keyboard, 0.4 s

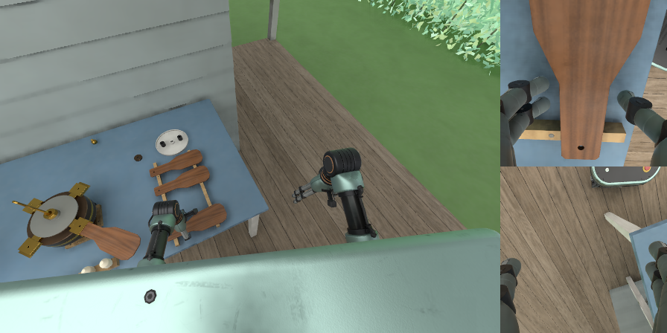R 237 671 265, 0 100 0, -99 0 -10, 126, tips 0 -75 146, 12 74 147, -12 74 147. L -283 888 203, 0 100 0, 43 0 -90, 69, tips 0 44 145, 12 -43 147, -12 -43 146. Base. Camera 917, 0 87 50, 100 0 0

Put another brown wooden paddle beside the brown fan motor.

L> x23 thumb 0 -12 0 index 0 12 -1 middle 0 12 0
